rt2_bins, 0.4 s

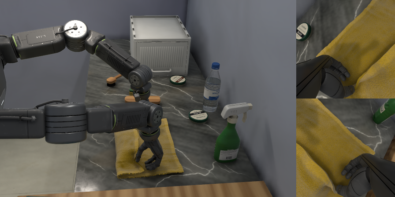R 579 -112 789, -53 1 -85, 85 -3 -53, 23, tips 13 22 104, 18 57 105, 3 57 105, -11 57 102, -23 59 92. L 585 108 789, -53 2 -85, -85 3 53, 19, tips 13 -24 104, 18 -56 105, 3 -56 105, -11 -56 102, -23 -57 92. Base. Camera 456 -920 1530, 14 84 -52, 99 -15 2

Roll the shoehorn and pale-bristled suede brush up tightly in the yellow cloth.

0 132 128 146 127 77 128 164 128 127 128 128 129 128 128 129 128 128 129 128 128 129 128 132 128 146 127 77 128 169 128 129 128 128 127 128 128 125 128 128 126 128 128 126 128 128 128 128
